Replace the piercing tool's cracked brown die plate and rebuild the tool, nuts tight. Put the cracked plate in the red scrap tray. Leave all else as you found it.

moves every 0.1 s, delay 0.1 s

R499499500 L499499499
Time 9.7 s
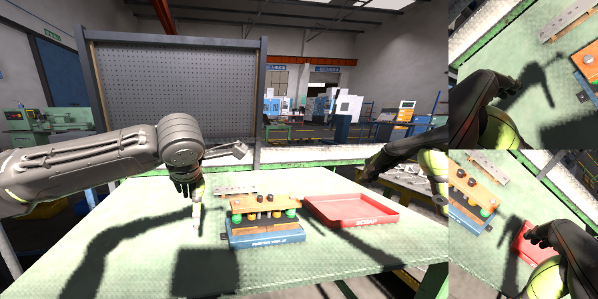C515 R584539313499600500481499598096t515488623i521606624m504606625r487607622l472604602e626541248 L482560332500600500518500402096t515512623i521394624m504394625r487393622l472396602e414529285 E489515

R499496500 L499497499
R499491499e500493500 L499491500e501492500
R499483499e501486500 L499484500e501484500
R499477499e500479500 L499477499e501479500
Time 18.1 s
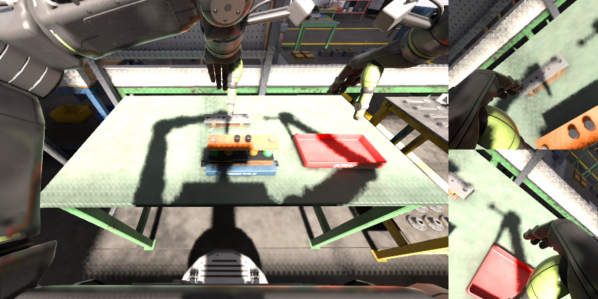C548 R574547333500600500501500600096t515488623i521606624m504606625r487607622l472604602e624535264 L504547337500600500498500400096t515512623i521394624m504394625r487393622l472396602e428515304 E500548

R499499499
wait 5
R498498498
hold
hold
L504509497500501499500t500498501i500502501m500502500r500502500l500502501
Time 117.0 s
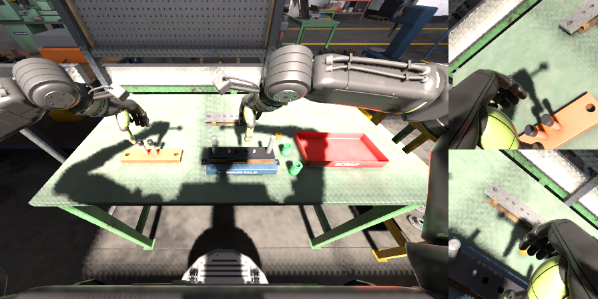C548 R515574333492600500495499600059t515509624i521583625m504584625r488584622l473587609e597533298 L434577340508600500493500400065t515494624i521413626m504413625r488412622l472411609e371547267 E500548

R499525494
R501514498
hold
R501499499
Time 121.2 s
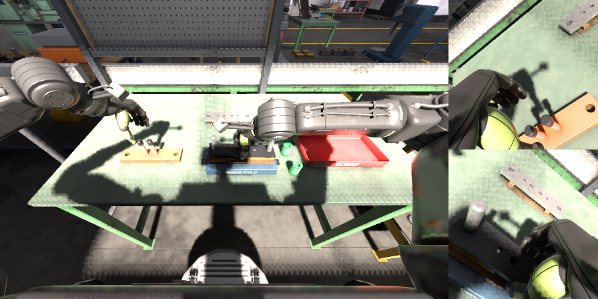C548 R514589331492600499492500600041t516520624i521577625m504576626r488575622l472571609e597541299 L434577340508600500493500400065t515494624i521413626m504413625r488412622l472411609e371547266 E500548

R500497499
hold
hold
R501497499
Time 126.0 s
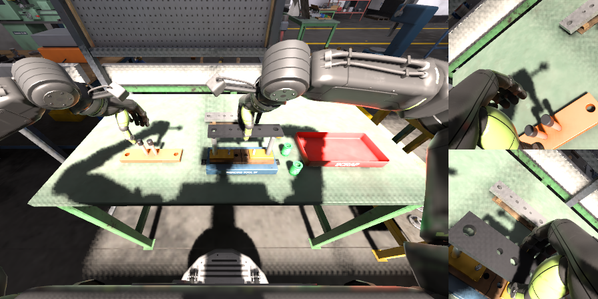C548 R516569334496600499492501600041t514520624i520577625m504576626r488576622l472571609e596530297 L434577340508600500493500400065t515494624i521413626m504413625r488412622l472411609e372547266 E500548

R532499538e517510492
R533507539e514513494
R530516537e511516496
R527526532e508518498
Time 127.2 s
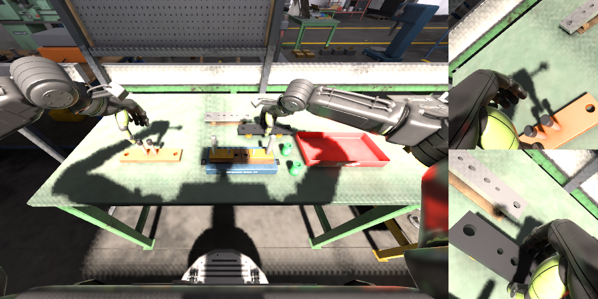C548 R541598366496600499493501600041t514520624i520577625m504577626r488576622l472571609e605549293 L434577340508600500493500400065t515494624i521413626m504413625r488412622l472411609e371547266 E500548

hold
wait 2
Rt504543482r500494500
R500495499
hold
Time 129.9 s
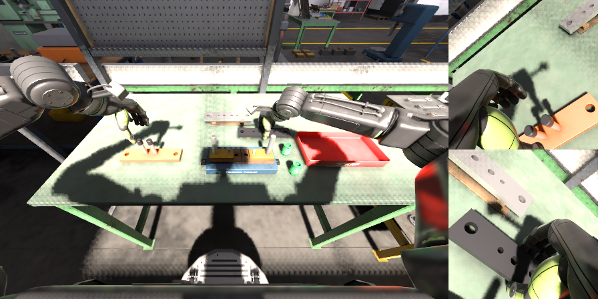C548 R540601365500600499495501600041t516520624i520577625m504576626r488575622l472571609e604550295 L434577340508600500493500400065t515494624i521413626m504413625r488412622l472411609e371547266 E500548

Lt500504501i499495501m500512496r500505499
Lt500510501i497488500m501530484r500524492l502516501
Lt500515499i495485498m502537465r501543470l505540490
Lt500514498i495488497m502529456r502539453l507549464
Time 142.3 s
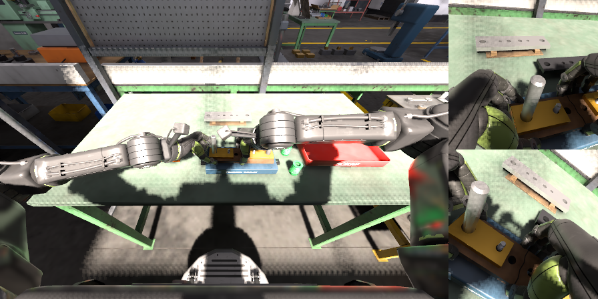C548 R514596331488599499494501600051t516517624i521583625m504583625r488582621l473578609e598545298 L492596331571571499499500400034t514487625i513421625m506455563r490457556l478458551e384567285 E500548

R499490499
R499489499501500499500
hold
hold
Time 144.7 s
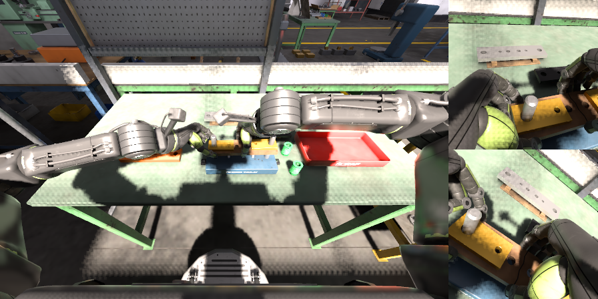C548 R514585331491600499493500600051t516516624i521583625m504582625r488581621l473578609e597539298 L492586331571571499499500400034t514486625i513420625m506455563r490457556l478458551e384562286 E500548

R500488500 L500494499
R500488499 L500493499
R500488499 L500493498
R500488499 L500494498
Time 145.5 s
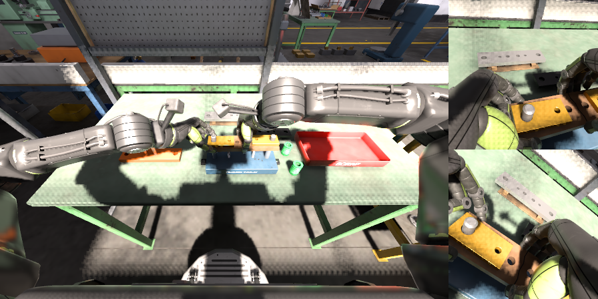C548 R514580331491600499493500600051t516516624i521583625m504582626r488581621l473578609e597537298 L492581331571571499499500400034t514486625i513420625m506455563r490457556l478458551e384559286 E500548

R500488499e501495499 L500494499
R500488499e500495499 L500494499
R500488499e500495499 L500493498
R500488499e500495499 L500493498t502465491
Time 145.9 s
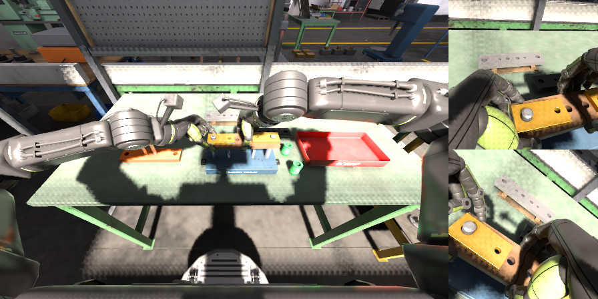C548 R514578331491600499493500600051t516516624i521583625m504582626r488581621l473578609e597536297 L492579331571571499499500400034t514486625i513420625m506455563r490457556l478458551e384557287 E500548

R500488500e500494499 L500494499
R500488499e500494499 L500493499
R500488499e501495499 L500493498
R500488499e500498500 L500494498
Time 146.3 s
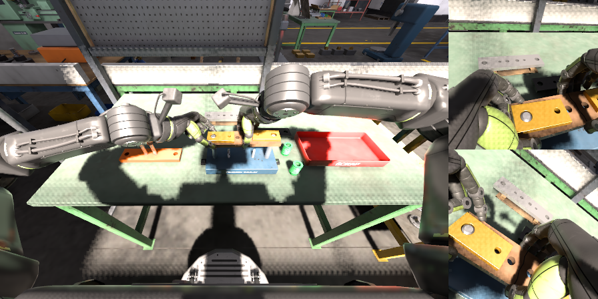C548 R514576331491600499493500600051t516516624i521582625m504582626r488581621l473578609e597534297 L492577331570571499499500400034t514486625i513420625m506455563r490457556l478458551e384556287 E500548

R500488500e500495499 L500494499
R500488500e500495499 L500493499
R500488499e500495499 L500493498
R500488499e500495499 L500494498
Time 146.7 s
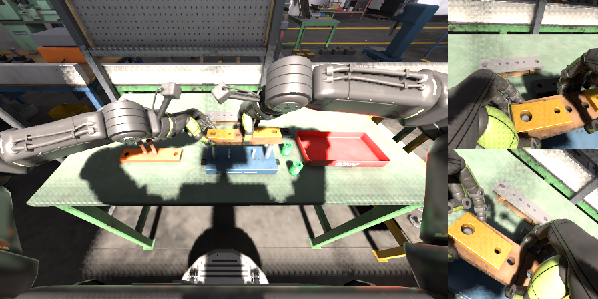C548 R514573331491600499493500600051t516516624i521582625m504582626r488581621l473578609e597533297 L492574331570571499499500400034t514486625i513420625m506455563r490457556l478458551e384555287 E500548

R501488499e500496499 L500494498
R501488499e500496499 L500493498
R501489499e500496499 L500493498
R500489499e500495499 L500493499
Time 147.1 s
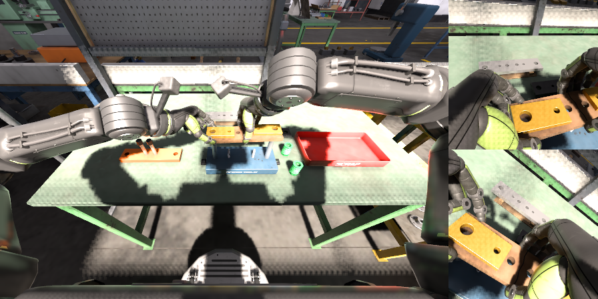C548 R514571331491600499493500600051t516516624i521582625m504582626r488581621l473578609e597532297 L492572331571571499499500400034t514486625i513420625m506455563r490457556l478458551e385554287 E500548

R500489499e500495499 L500493499
R501488499e500496499 L500493498
R501488499e500496499 L500493498
R501489499e500496499 L500493498
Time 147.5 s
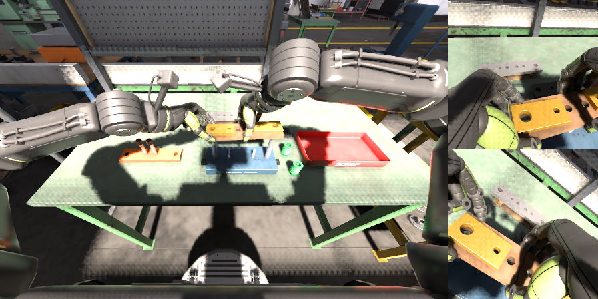C548 R514568331491600499493500600051t516516624i521582625m504582626r488581621l473578609e596531296 L492570331570571499499500400034t514486625i513420625m506455563r490457556l478458551e385552288 E500548

R500489499e500495499 L500494499
R500490499e500496499 L500495499
Re499498500
hold
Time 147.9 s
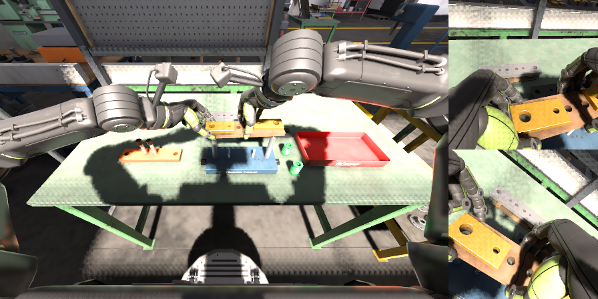C548 R514567331491600499493500600051t516516624i521582625m504582626r488581621l473578609e596530296 L492568331570571499499500400034t514486625i513420625m506455563r490457556l478458551e385552288 E500548

R501494499
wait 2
Lt501473494i505527494
L500500498t500491499i501509499
L500499498t500501500i499499500
Lt500503500i499497500
L500497498t500505500i500496500
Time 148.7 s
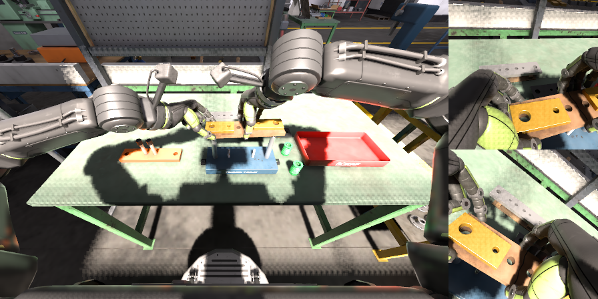C548 R514567331491600499493500600051t516516624i521582625m504582626r488581621l473578609e596530296 L492568331570571499499500400036t514488624i513418625m506455563r490457556l478458551e385552288 E500548

Lt501513499i501489500m500501505r500502503l500502504
L500497499t501509500i502489500m500502507r500501503l500501503
R501493498 L499497499t500505500i501495500m500501508r500502506l501502506
R505490499 L492494498t500499500i501502500m500500506r500501504l501501503
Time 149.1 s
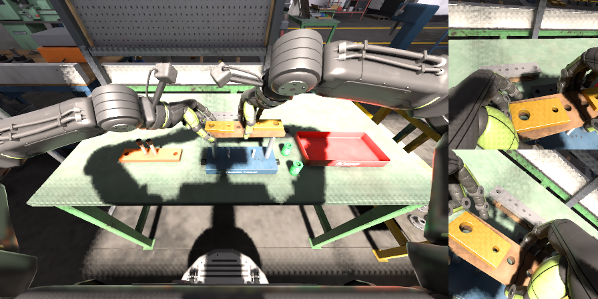C548 R514567331491600499493500600051t516516624i521583625m504582626r488581621l473578609e596530296 L492567331570571499499500400052t515498624i515406625m506457568r490458559l478460554e385551288 E500548

R512486500 L483492498m500499504
R528488503e523502484 L477491499500500503500r500500502l500500502
R544492505500501501500e535509475 L475491500500500508500r500500502
R554494506e541513468 L477494501500500513500m500500501r500500502
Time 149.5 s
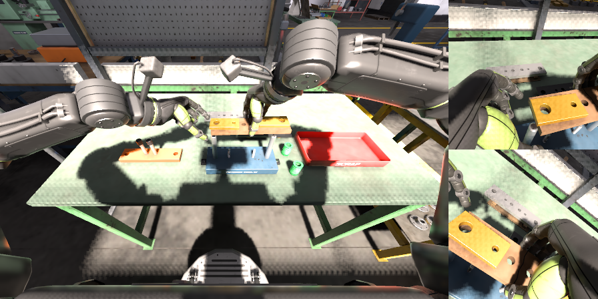C548 R523564332491600499493500600051t517516625i521583625m504582626r488581621l473578609e606532290 L484565332568573500499500400049t515497624i515409625m506456573r490459563l478461557e381549282 E500548

R556495507e537513466 L479497502500500516500r500500502l501500502
R555495507e533515466 L478498503500500517500
R554495507e529513465 L477498502500500518500
R553494506501501500500e524511466 L477498502500500518500r500501501
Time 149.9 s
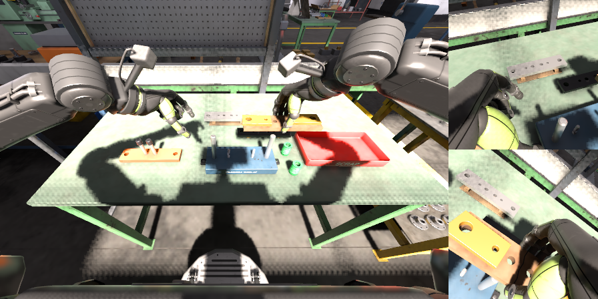C548 R546565335490599499494500600051t517516625i521583625m504582626r488581621l473578609e620539274 L473564333549587500500500400049t515497624i515409625m506456574r490459565l479461559e380544281 E500548

R553494506e520511468 L477499502500500518500
R553497506e516512471 L477499502500500517500
R553500507e514509471 L477499502500500517500
R550508506500501500500 L477499502500500517500
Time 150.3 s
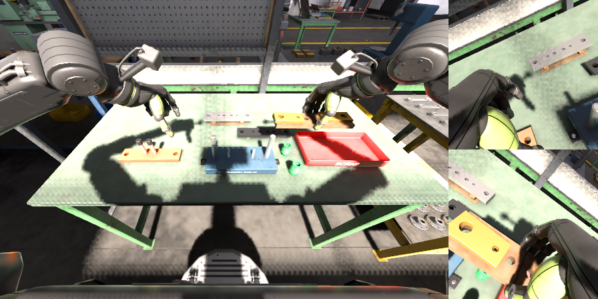C548 R570566339489599500495500600051t517516624i521583625m504582626r488581621l473578609e627544260 L462565335524597500499500400049t515497624i515409625m506456574r490460566l479461560e381540282 E500548

R548515506 L478499502500500516500
R546521505 L482499501500500513500
R544522505 L487500501500500509500
R542523504 L493499500500500505500
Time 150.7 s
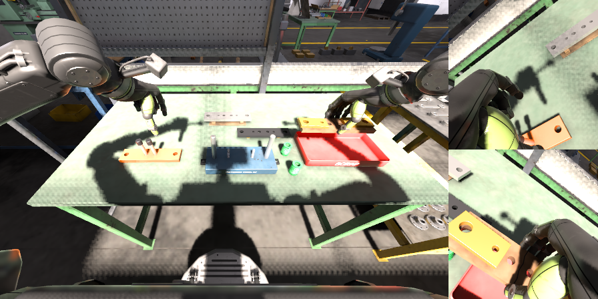C548 R591575342489599499496500600051t517516624i521583625m504582626r488581621l473578609e630549250 L453565336503600500499500400049t515497624i515409625m506456574r490460566l479461560e382538283 E500548

R538522504
R527519503500501501500
R516515501
R505505500501500500500t503551478m501483496
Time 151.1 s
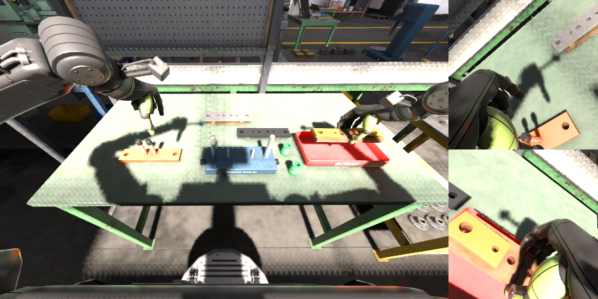C548 R606587344487599499497500600051t517516624i521583625m504582626r488581621l473578609e631551247 L452565337500600500499500400049t515497624i515409625m506456574r490460566l479461560e382537283 E500548

R500496499
Rt504551478
hold
hold
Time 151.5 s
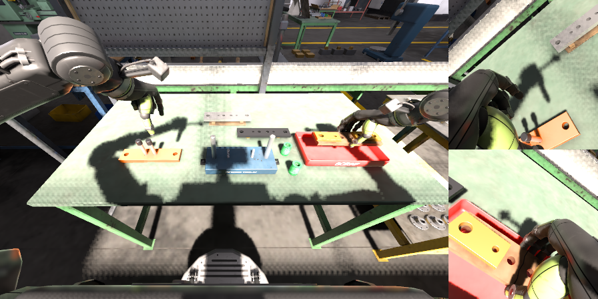C548 R607589344488599500496500600051t516516624i521583625m504582626r488581621l473578609e631551246 L452565337500600500499500400049t515497624i515409625m506456574r490460566l479461560e382537283 E500548

hold
R498493499 L498500498
R497492499 L497500498
hold
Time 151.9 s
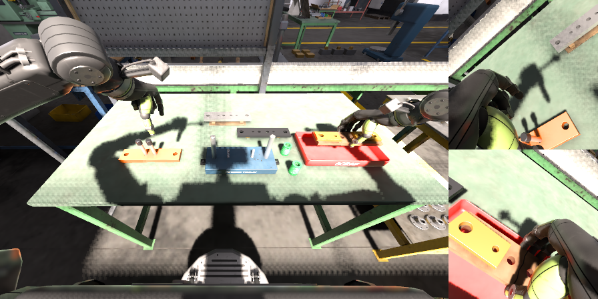C548 R607589344488599500496500600051t516516624i521583625m504582626r488581621l473578609e631551246 L452565337500600500499500400049t515497624i515409625m506456574r490460566l479461560e382538283 E500548

hold
hold
R498500500500499501500
R497508501
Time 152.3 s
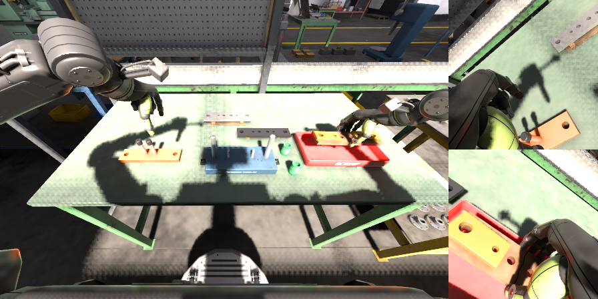C548 R607589344488599500496500600051t516516624i521583625m504582626r488581621l473578609e631551247 L452565337500600500499500400049t515497624i515409625m506456574r490460566l479461560e382538283 E500548

R498514500500499501500
R498515500501499500500
R499513499501499500500
R498509499
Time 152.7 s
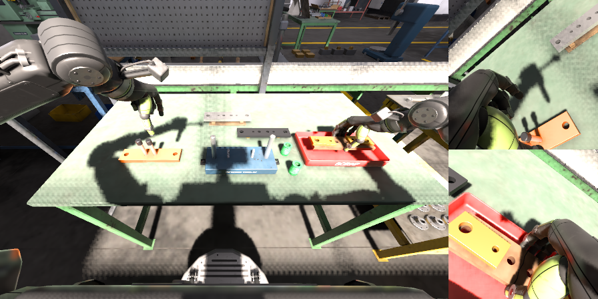C548 R606598345487599500494500600051t516516624i521583625m504582626r488581621l473578609e631552247 L452565337500600500499500400049t515497624i515409625m506456574r490460566l479461560e382538283 E500548

R499501499
R499496498
hold
hold
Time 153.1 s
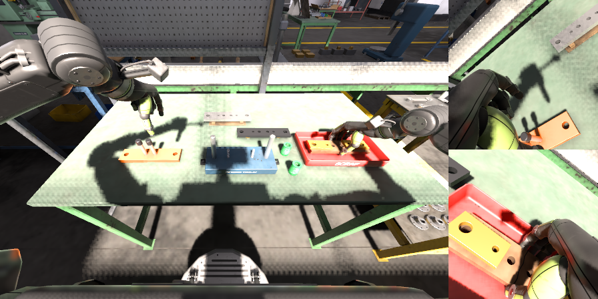C548 R606601345486599500494499600051t516516624i521583625m504582626r488581621l473578609e631553246 L452565337500600500499500400049t515497624i515409625m506456574r490460566l479461560e382538283 E500548

hold
R499496499
R499498499
R499499499
R499499499t506551478
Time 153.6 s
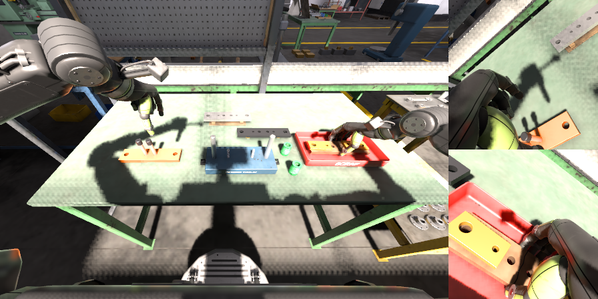C548 R606602345486599500494500600051t516516624i521583625m504582626r488581621l473578609e631553246 L452565337500600500499500400049t515497624i515409625m506456574r490460566l479461560e382538283 E500548

R499499499
R499501498
R499503498
R499494499500500500500
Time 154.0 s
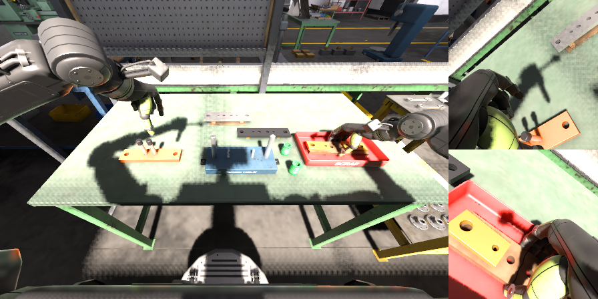C548 R607603346486599501494498600051t518516625i521583625m504581625r488580621l473578609e631553247 L452565337500600500499500400049t515497624i515409625m506456574r490460566l479461560e382538284 E500548

R499494499499500500500
hold
R499494499t502551478
hold
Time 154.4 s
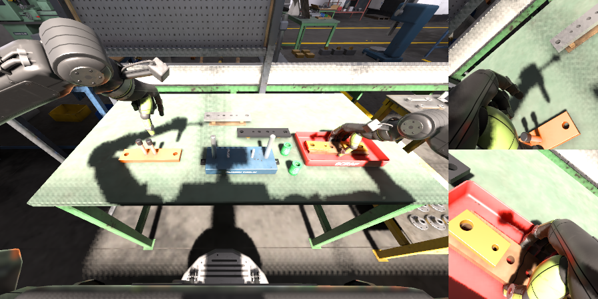C548 R606603345487599501494498600051t519516625i521583625m504581625r488580621l473578609e631553246 L452565337500600500499500400049t515497624i515409625m506456574r490460566l479461560e382538283 E500548

hold
R499495498499500500500t501547483i499473495m500485497
R499500498t500523495i500488499m500493499r500497500
R499500499499500500500t500499500i500501500m500501500r500501500
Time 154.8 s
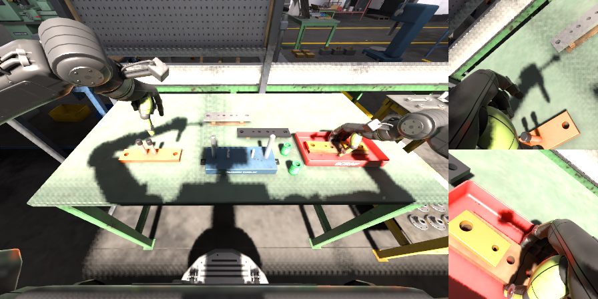C548 R606603345487599501494499600051t518516625i520583625m504581625r488580621l473578609e631553246 L452565337500600500499500400049t515497624i515409625m506456574r490460566l479461560e382538283 E500548

R499499498t501498500i501503500m500503501r500503500l500503500
R499498499t501496500i500505500m500505501r500505500l500505500
R499498499t499485499i500512500m500513500r500512500l500513499
R499498499t498484499i500512500m500515500l500512498
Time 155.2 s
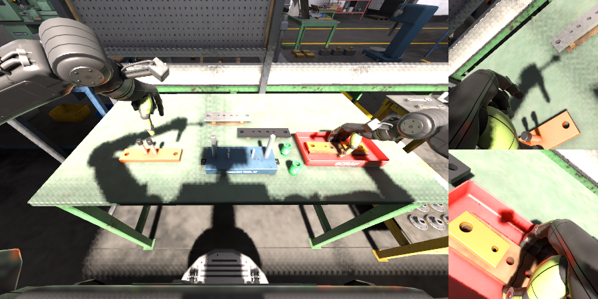C548 R607603346487599500494499600060t518511625i521587625m504585626r488584621l473582609e631553247 L452565337500600500499500400049t515497624i515409625m506456574r490460566l479461560e382538284 E500548

R499496499t498491500i500505500m500507500r500506500
R499488499t498500500i500496500m500498500l500502500
R497479500i500495500m500495500l500499501
R489470504t499503500l500499501
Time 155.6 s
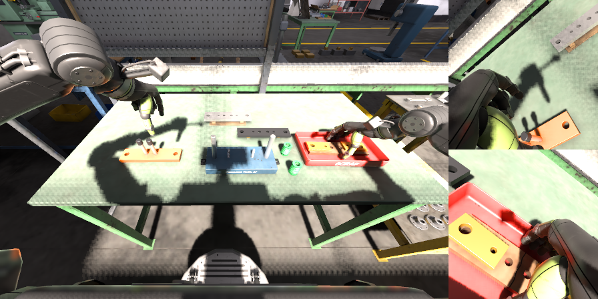C548 R607599346487599500494500600078t516500624i521593625m504594626r488592622l473593608e631553248 L452565337500600500499500400049t515497624i515409625m506456574r490460566l479461560e382538284 E500548

R478466509l500501500
R465476515500500499500
R456490520
R452498521
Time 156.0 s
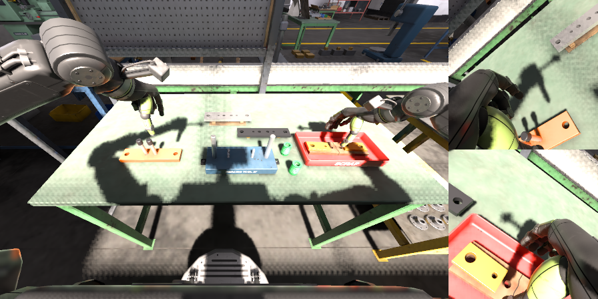C548 R595589351487599500494500600075t515502624i521591625m504592626r488592622l473592608e629552258 L452565337500600500499500400049t515497624i515409625m506456574r490460566l479461560e382538284 E500548

R451499521500500499500e484496536
R451499521
R452498520
R453500520
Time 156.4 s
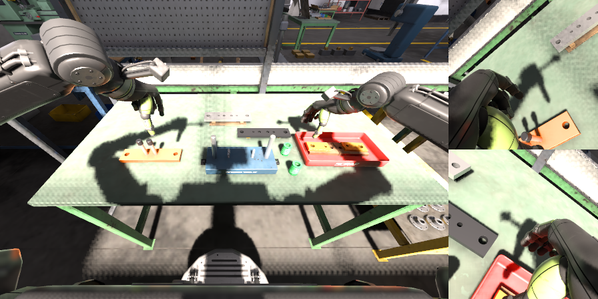C548 R575589361488599499494500600075t515502624i521591625m504592626r488592622l473592608e621551274 L452566337500600500499500400049t515497624i515409625m506456574r490460566l479461560e382538284 E500548

R453499521500500499500
R452499521e471495535
R452499521
R452499520
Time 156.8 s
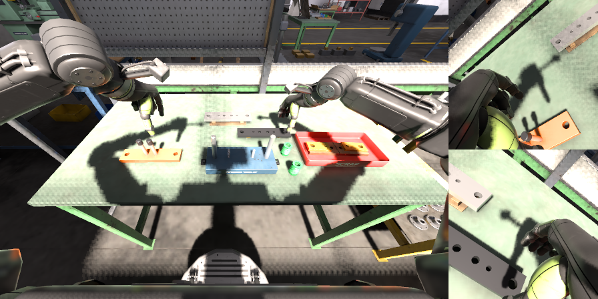C548 R554589370489599498494501600075t515502624i521591625m504592626r488592622l473592608e609549290 L452566337500600500499500400049t515497624i515409625m506456574r490460566l479461560e383538283 E500548

R452499520
R453499520500500499500
R453499520e457496526
R453499520e455495523
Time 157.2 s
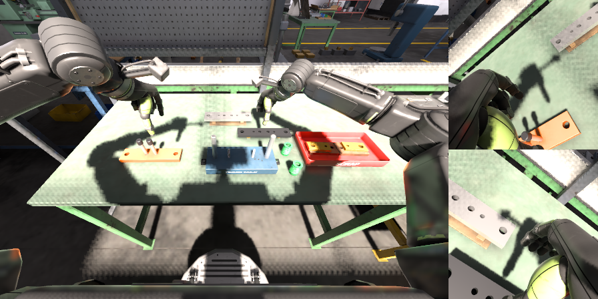C548 R533589380490599498494502600075t515502624i521591625m504592626r488592622l473592608e591548303 L452565337500600500499500400049t515497624i515409625m506456574r490460566l479461560e383537283 E500548

R453499520
R454499520
R457499519501500499500
R465499515
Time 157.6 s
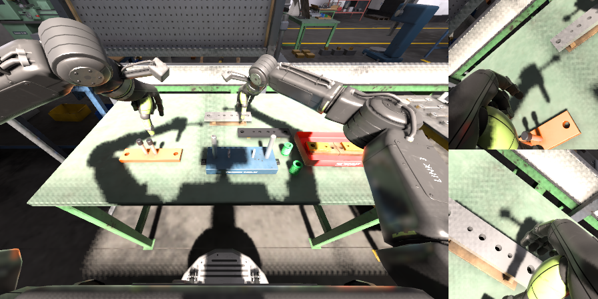C548 R513589389490600498494502600075t515502624i521591625m504592626r488592622l473592608e570548311 L452565337500600500499500400049t515497624i515409625m506456574r490460566l479461560e383537283 E500548

R476499510
R489499504
hold
hold
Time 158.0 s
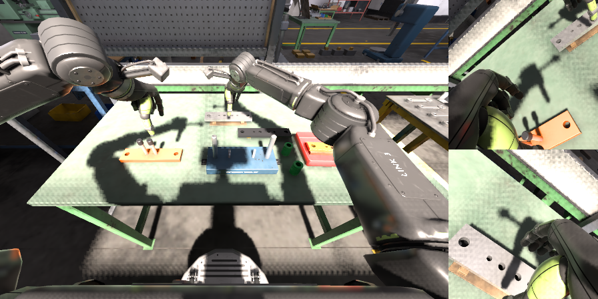C548 R504589393491600498494501600075t515502624i521591625m504592626r488592622l473592608e562548312 L452566336500600500499500400049t515497624i515409625m506456574r490460566l479461560e383537283 E500548

hold
hold
hold
R502499500
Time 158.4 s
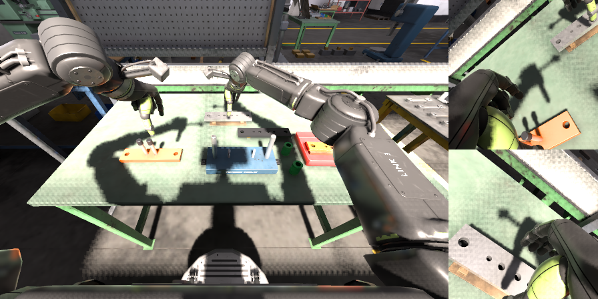C548 R504589393491600498494501600075t515502624i521591625m504592626r488592622l473592608e561548312 L452565337500600500499500400049t515497624i515409625m506456574r490460566l479461560e383537283 E500548

R503499500
hold
hold
R501499498
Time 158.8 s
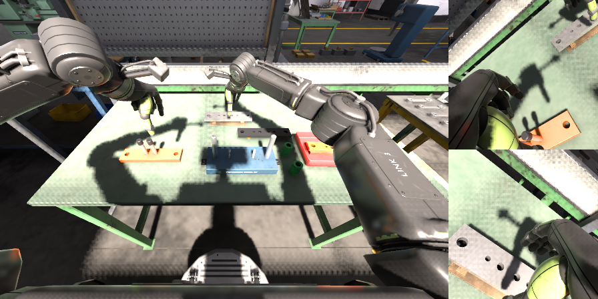C548 R505589394491600498494501600075t515502624i521591625m504592626r488592622l473592608e562548312 L452565337500600500499500400049t515497624i515409625m506456574r490460566l479461560e383537283 E500548

hold
R501502499t500503500i500498500r500498500l499499500
R500508499501499500500t500516500i500492500m500496499
R499514499t500505500i500497500m500499499r500498500
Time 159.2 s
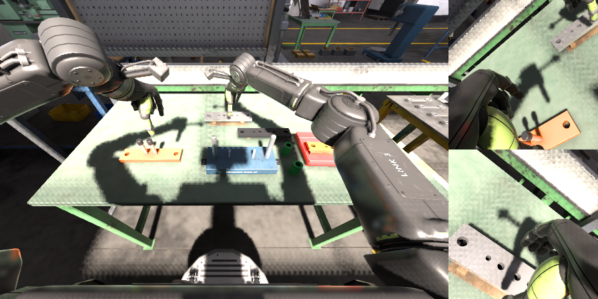C548 R505591394491600499494501600068t515506625i521588625m504591625r488591622l473589609e562549312 L452565337500600500499500400049t515497624i515409625m506456574r490460566l479461560e383537283 E500548

R499517499t500498500i500501500m500499500
R499517499e499507500
R501515498e500506500
R501510498e501505499
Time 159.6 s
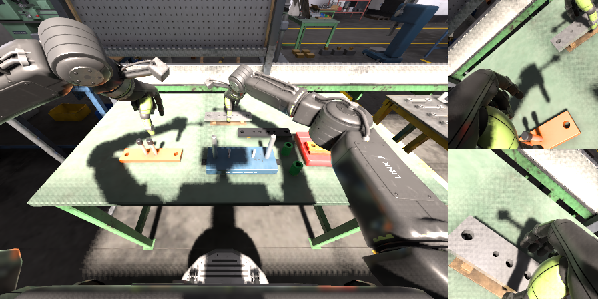C548 R504599394491600499493500600069t515505625i521589625m504590625r488590622l473588609e562552312 L452566337500600500499500400049t515497624i515409625m506456574r490460566l479461560e383537283 E500548

R501504499
hold
hold
hold
